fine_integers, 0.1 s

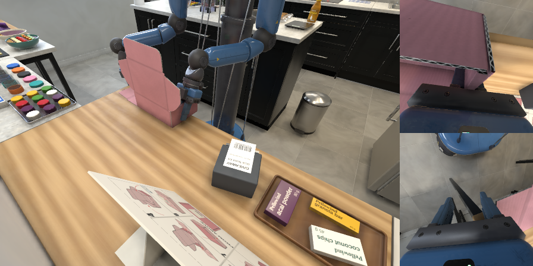R 364 -309 759, -1 33 -95, 0 95 33, 62. L 453 109 825, 46 -1 -89, 4 100 0, 14. Base. Camera 890 534 1293, -59 -44 -68, -62 79 2
36402,-30880,75921,26,-30934,-5187,6235,45301,10866,82511,478,26650,-91,1384,0,0,0

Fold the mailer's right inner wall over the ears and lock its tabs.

36403,-30798,77920,39,-31166,-4035,6235,45338,10931,82156,474,26524,-78,1198,-6,-15,-2
